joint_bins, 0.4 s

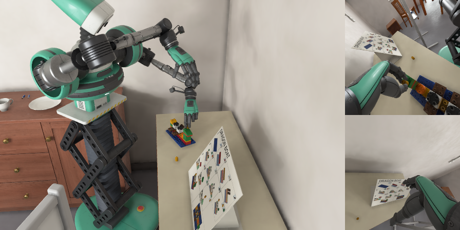R joints 119 4 -91 94 -100 93 -85, 413 122 1218, -1 0 -100, 99 -11 -1, 96, tips 15 -12 123, 21 106 124, 4 106 125, -13 107 122, -28 104 102. L joints -37 55 16 109 93 -56 -71, 299 345 841, 3 -4 -100, -49 87 -5, 6, tips 15 -36 124, 24 -57 125, 6 -57 125, -10 -43 56, -22 -42 51. Torso joints 351. Base. Camera 979 -854 1700, -47 73 -50, 85 53 -2

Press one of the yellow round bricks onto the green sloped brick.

128 128 128 128 128 128 128 255 128 128 128 128 128 128 128 128 128 128 128 128 128 128 128 128 128 128 128 128 128 128 0 128 128 128 128 128 128 128 128 128 128 128 128 128 128 128 128 128 128 128
